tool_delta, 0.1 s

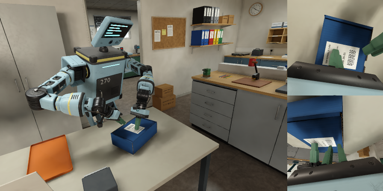R -159 486 825, 49 78 40, -80 22 56, 16. L -68 510 796, -23 91 -34, -81 1 59, 0. Base. Camera 607, -2 35 94, 100 5 0

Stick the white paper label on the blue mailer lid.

R516503482500500500500 L498500505500500500500 B500500500
